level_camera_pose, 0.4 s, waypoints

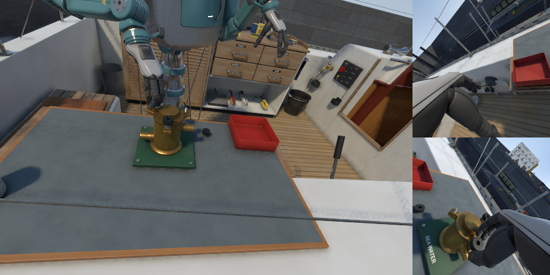R -104 288 491, 0 100 0, 56 0 -83, 34, tips 15 22 124, 24 71 125, 7 72 125. L 297 179 854, 0 100 0, -74 0 67, 96, tips 15 12 123, 21 -106 124, 4 -106 125. Base. Camera 464, 12 63 77, 98 -19 0
R474572373500600500556500417034t500500500i500500500m500500500 L574545464500600500426500567096t500500500i500500500m500500500 B500500500

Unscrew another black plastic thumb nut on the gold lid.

R474572373499600500491500400025t500505500i500496500m500495500
